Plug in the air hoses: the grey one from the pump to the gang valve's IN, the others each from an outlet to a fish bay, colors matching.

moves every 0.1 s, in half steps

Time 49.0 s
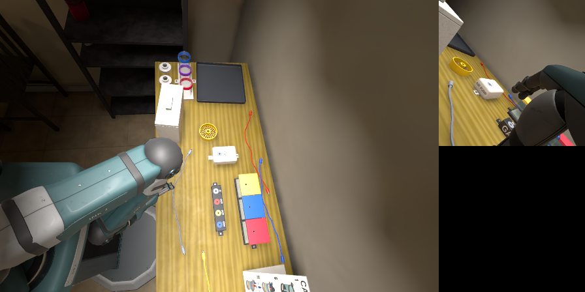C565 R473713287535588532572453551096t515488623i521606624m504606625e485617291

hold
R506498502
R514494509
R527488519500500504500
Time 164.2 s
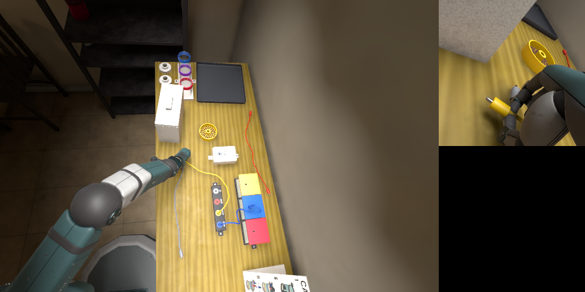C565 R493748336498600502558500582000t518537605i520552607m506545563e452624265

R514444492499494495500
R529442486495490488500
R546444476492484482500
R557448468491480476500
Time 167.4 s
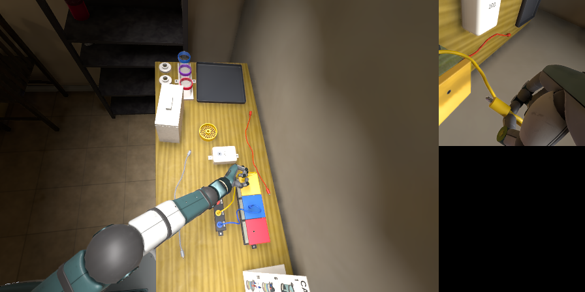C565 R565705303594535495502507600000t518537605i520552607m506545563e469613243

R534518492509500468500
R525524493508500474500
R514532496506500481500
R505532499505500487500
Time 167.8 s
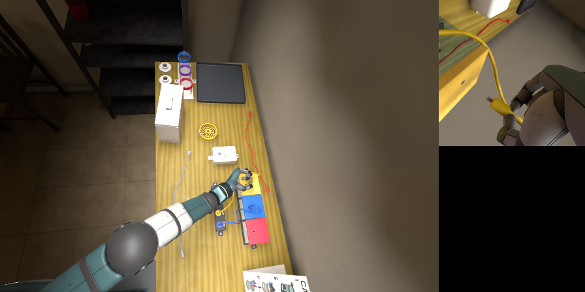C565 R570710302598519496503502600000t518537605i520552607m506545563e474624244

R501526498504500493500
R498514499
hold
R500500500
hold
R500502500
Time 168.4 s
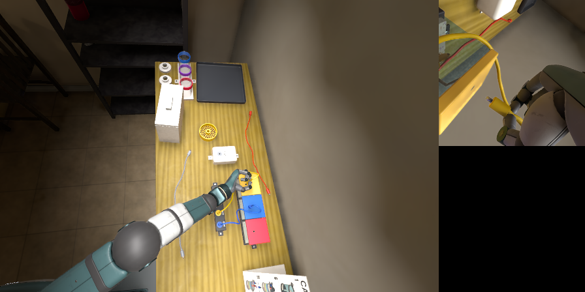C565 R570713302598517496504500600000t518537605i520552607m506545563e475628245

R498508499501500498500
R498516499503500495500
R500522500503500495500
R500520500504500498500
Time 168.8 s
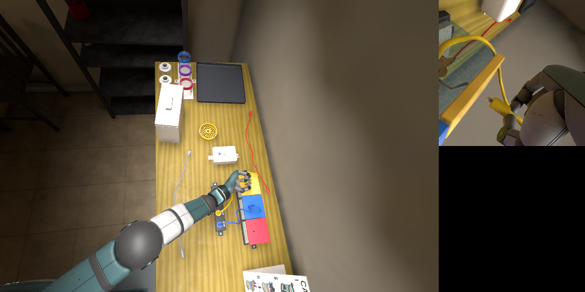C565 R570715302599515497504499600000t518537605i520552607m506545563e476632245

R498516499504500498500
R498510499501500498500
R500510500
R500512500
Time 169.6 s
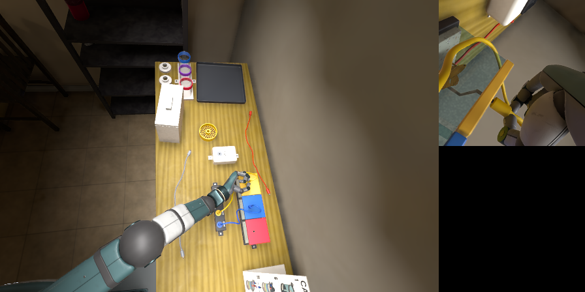C565 R570719302599514497504497600000t518537605i519552607m506545563e477636246

hold
R498510499498500503500
R497512498495500504500
R497514498494500506500
R497516498496500507500
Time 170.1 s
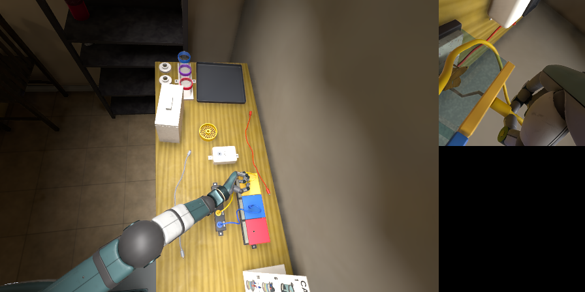C565 R570720302599516497504500600000t518537605i519553607m506545563e477635246

R498514499498500503500
R498516499
R498518499
hold
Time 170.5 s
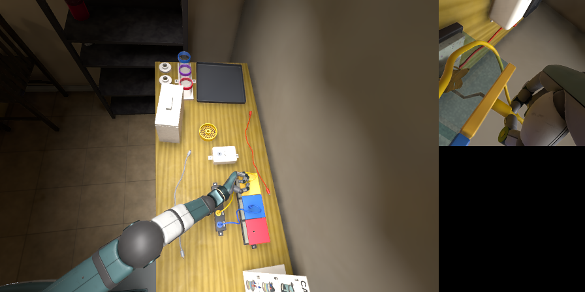C565 R570720302598517497504500600000t517537605i519553607m506545563e477635246

hold
R498520499
R498524499
hold
hold
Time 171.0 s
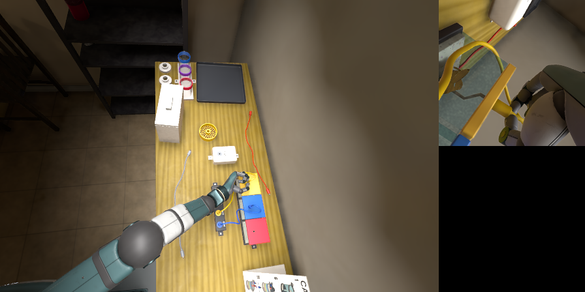C565 R570720302598517497504499600000t516537605i519553607m506545563e477635246

R499520497
R499516497
R499508497
R499502497
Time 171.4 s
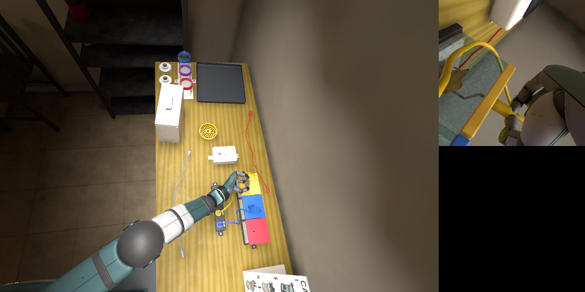C565 R570720302598518497504500600000t517537605i519553607m506545563e477635246

R499498497
R499496497
hold
R500496500
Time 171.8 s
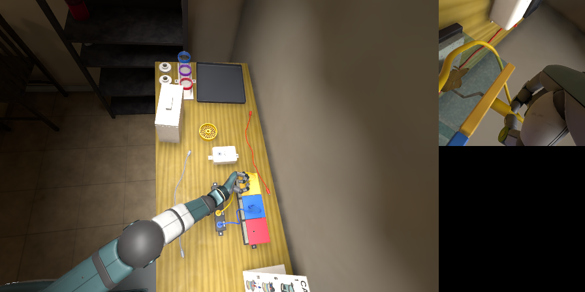C565 R570720302598518496504500600000t517538605i519553607m506545563e476634246

hold
hold
R498500499
hold
hold
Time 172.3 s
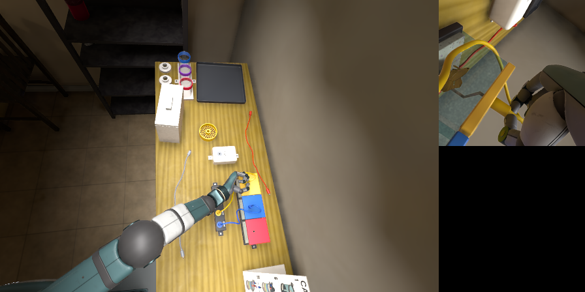C565 R570720302598518496504500600000t517538605i519552607m506545563e476634246

hold
R500500500500500500500
hold
hold
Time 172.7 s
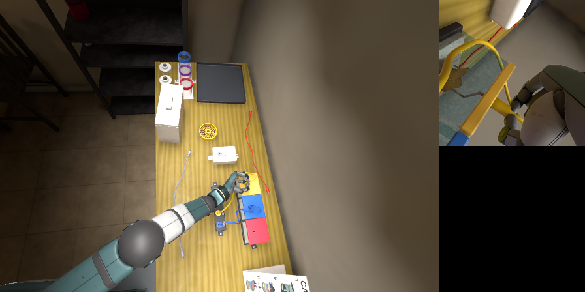C565 R570720302598517496504500600000t517538605i519552607m506545563e477634246

hold
Ri503485490
Rt502508496i502492494m500500503
Rt500497500i499506499m500498507
Rt500490502i498514501m500499506
Rt500489503i498515501m500500504
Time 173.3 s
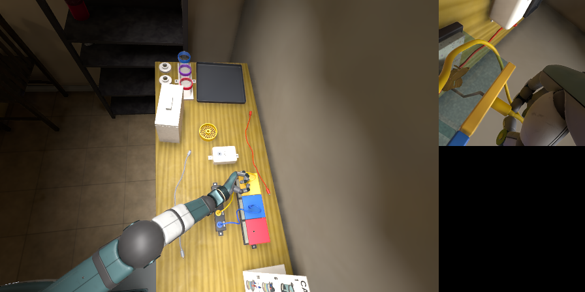C565 R570720302598517496504500600006t517532606i518561607m506543569e477634246

Rt500490503m500500502
Rt500496500i499504500m500500505
Rt500499499
Ri500499500
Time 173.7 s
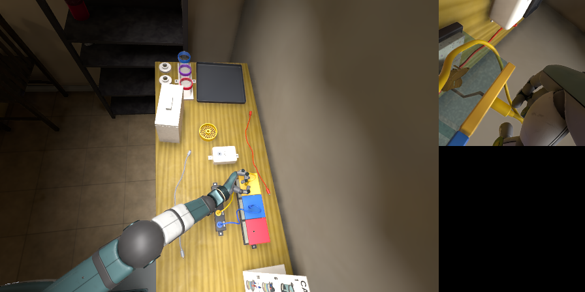C565 R570720302598518496504500600015t517526607i517568608m506543574e476634246

hold
R497498501
R488496500
R479490500499498502500
R468482500498496503500
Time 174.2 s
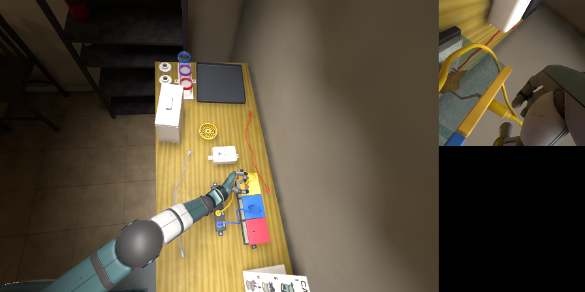C565 R567719302598518497503501600015t517526606i517568608m506543574e476632246

R462474501494496506500
R462462501491496511500
R468454500489496515500
R477460500491498511500
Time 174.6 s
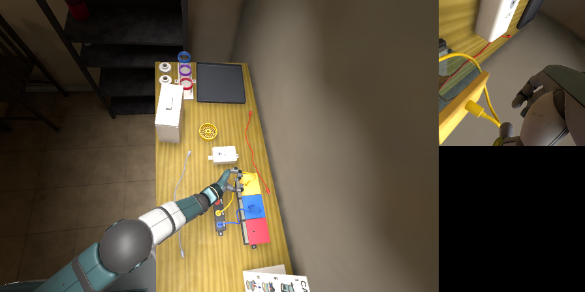C565 R559712302597525498500507600015t517526606i517568608m506543574e471619245

R486476501493498508500
R495490501
hold
hold
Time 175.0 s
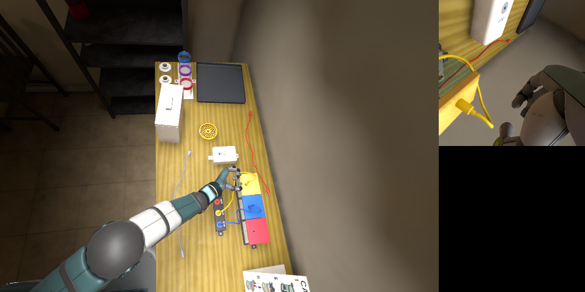C565 R557709303596528499499510600015t517526606i517568608m506543574e469614244

R501498494502502504500
R502496488505504507500
R505492480509508512500
R506488469511512518500
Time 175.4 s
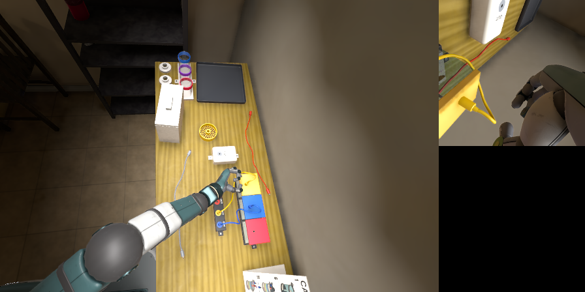C565 R558708300594533497502506600015t517526606i517568608m506543574e469613243

R507484460513514521500
R508484454517518523500
R511484453518520524500
R512484451517520526500
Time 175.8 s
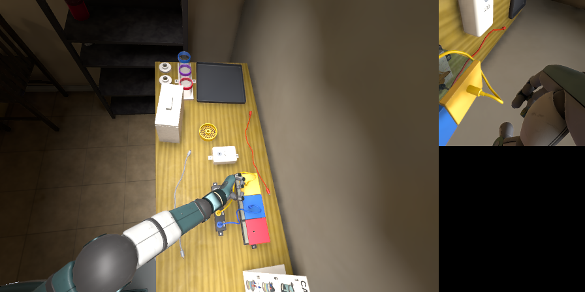C565 R559705291586549490514495599015t517526606i517568608m506543574e468606237

R509484452517520526500
R509484452518522524500
R512484451518522524500
R512484451517522523500
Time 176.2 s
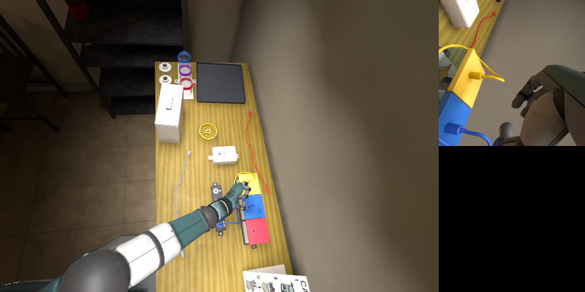C565 R561703280574566485531486594015t517526606i517568608m506543574e467601232

R511484453518522522500
R509484452518524522500
R511484453518524522500
R512486451519524520500
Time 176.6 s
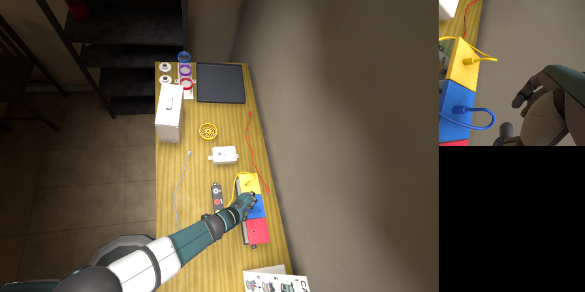C565 R562700270559579484549481585015t517526606i517568608m506543574e466596226

R512486451519524520500
R510486450519526520500
R511486453517526519500
R511486453517526519500
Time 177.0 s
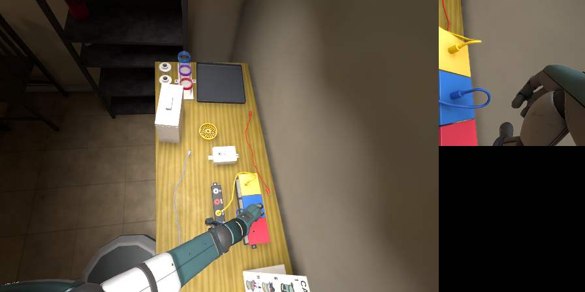C565 R564697260544589485567479571015t517526606i517568608m506543574e465593221

R511486453518526517500
R509486452518526517500
R509488452516526516500
R512486451516528516500
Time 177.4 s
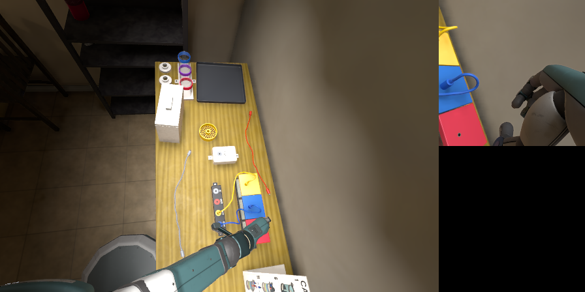C565 R565695251529595490582480553015t517526606i517568608m506543574e465591216

R512486451518528517500
R509488452517528514500
R509488452517528514500
R509488452517528514500
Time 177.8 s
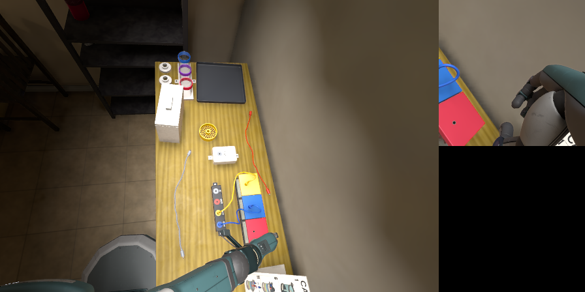C565 R566692241517599498593485532015t517526606i517568608m506543574e465590212

R509488452517530514500
R509488452517530514500
R509488452515530513500
R506488453515528513500
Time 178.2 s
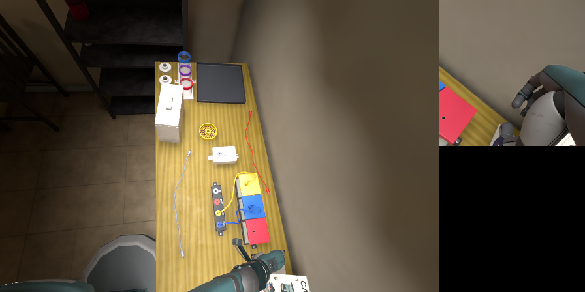C565 R568690232507599509599492509015t517526606i517568608m506543574e465589208

R506490457513526510500
R506492465511522509500
R505494475508516507500
R503498483504510505500
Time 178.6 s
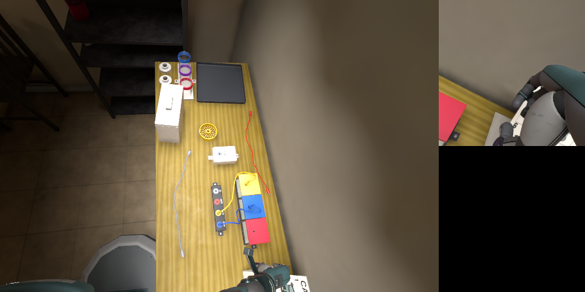C565 R569688225502599516600499492015t517526606i517568608m506543574e465589205

R501498489
hold
hold
hold
B501500500
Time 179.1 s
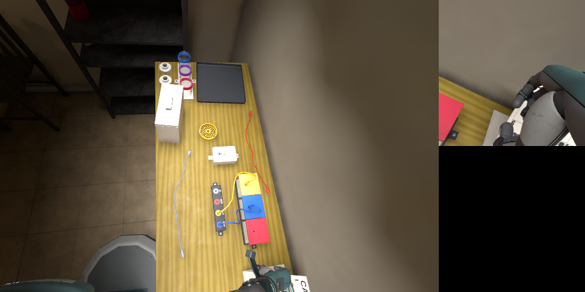C565 R569688224502599517600500490015t517526606i517568608m506543574e465589205

B506500500
R499500502 B513500500
B519500499
B525500498
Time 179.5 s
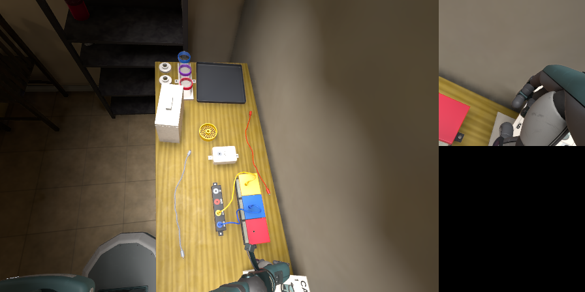C565 R569688229502599517600500491015t517526606i517568608m506543574e465589210

B532500498
B538500498
B544500498
B549500498
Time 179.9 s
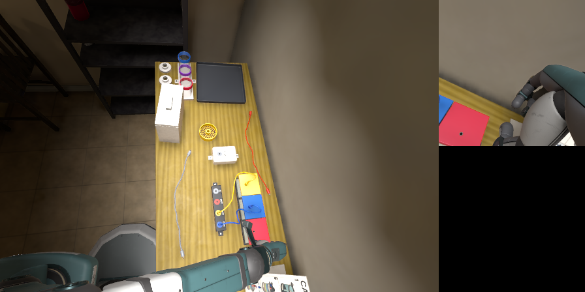C565 R568688245502599517600500490015t517526606i517568608m506543574e464589225

B553500498
B557500499
B562500499
B566500499
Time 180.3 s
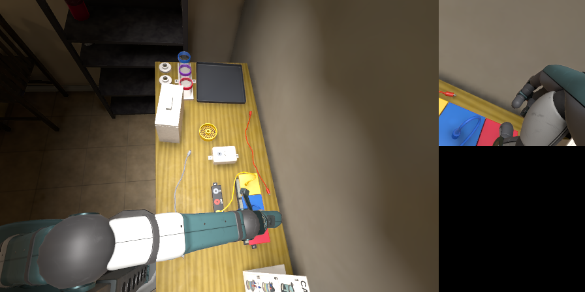C565 R568688268502599517600500490015t517526606i517568608m506543574e464589250

B568500499
B570500500
B572500500
B574500500
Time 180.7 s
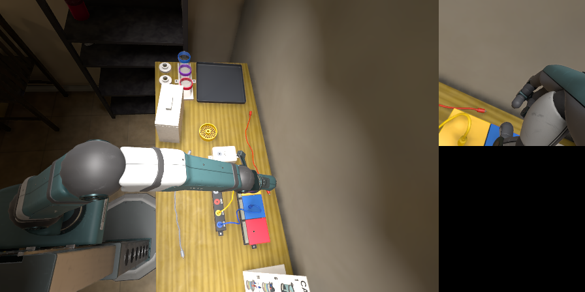C565 R567688298502599517599500490015t517526606i517568608m506543574e463589280

B574500499
B574500499
B573500499
B572500499
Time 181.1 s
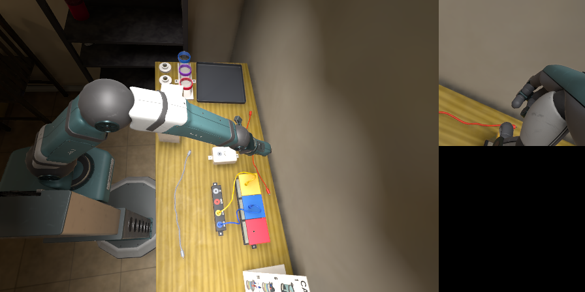C565 R566688330502599517599500490015t517526606i517568608m506543574e462589311

B570500500
B568500500
B565500500
B561500499
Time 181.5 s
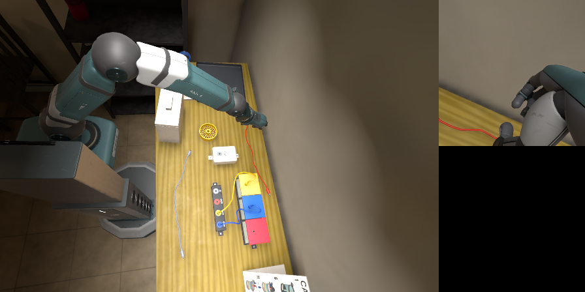C565 R566688359502599517599500490015t517526606i517568608m506543574e462589341

B558500499
B553500499
B548500500
B543500500
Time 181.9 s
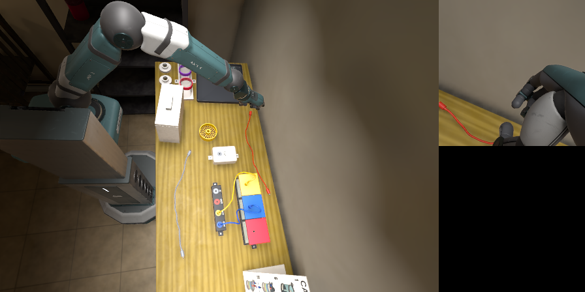C565 R565688382502599517599500490015t517526606i517568608m506543574e461589364

B537500500
B531500500
B525500500
B519500500
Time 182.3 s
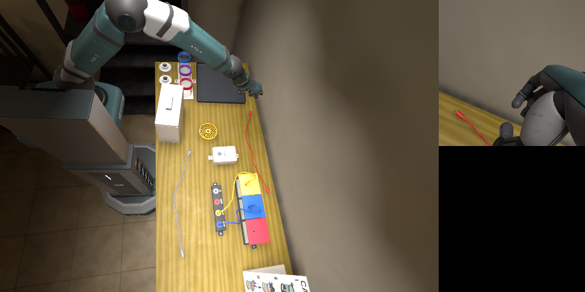C565 R565688396502599517599500489015t517526606i517568608m506543574e461589378

B512500500
hold
hold
hold
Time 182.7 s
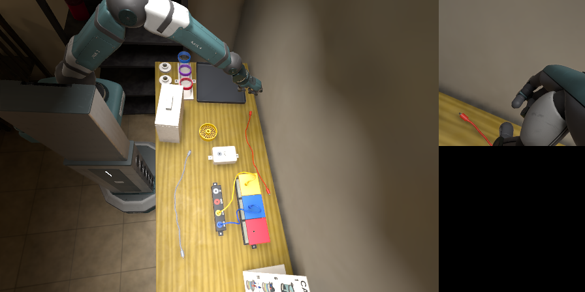C565 R565688399502599517599500489015t517526606i517568608m506543574e461589381

hold
hold
hold
hold
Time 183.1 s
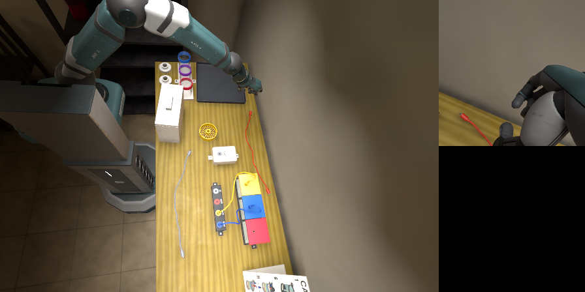C565 R565688399502599517599500489015t517526606i517568608m506543574e461589381

R504510500
R508524502502502501500
R515546502503504499500
R521568503503504499500
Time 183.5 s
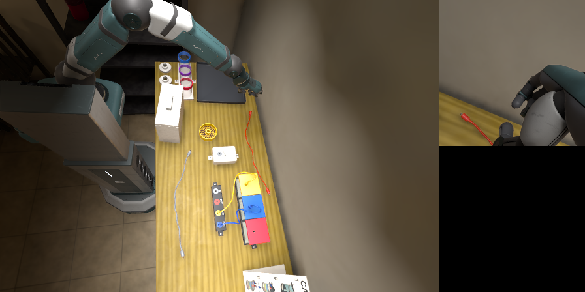C565 R567693399502598518599500488015t517526606i517568608m506543574e464592381

R528584504505506498500
R532594504505508498500
R533600502505506498500
R533600502505506498500
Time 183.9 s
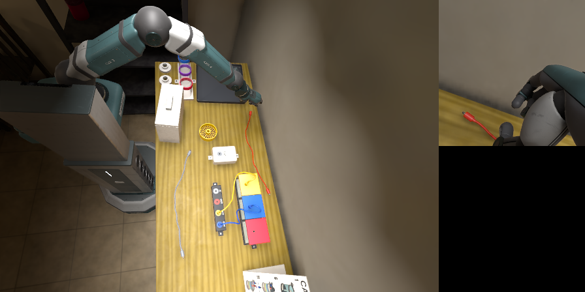C565 R573712401503598521599501484015t517526606i517568608m506543574e475606383

R534600505506508497500
R532598504506508497500
R530590503505506498500
R527576501504504497500
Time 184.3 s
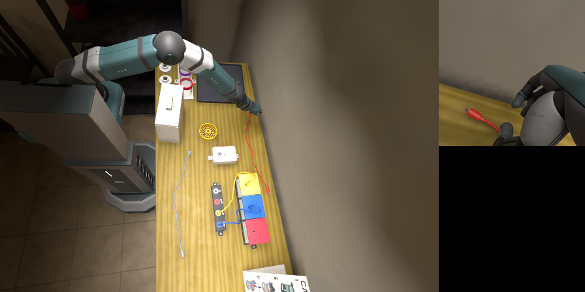C565 R580733402505597525598501479015t517526606i517568608m506543574e484624384

R518552501504504497500
R509532500
R504514500
hold
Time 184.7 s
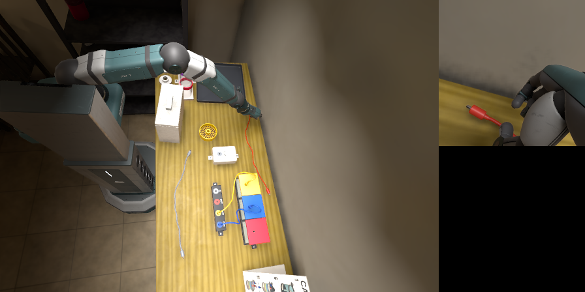C565 R583741402506596527597500477015t517526606i517568608m506543574e486632384

hold
hold
hold
R503510506
R507520513t500503499i500497499m500500499
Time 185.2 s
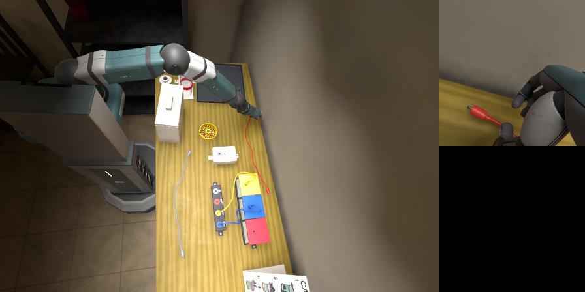C565 R583743403506596527597500477015t517526606i517567608m506543574e487633384

R512530520500498500500t500501500i500499500m500500501
R515536522t500505499i501496499m500500499
R511536518501498498500t500500501i500500501m500500501
R508532511t500503499i500496499m500500499
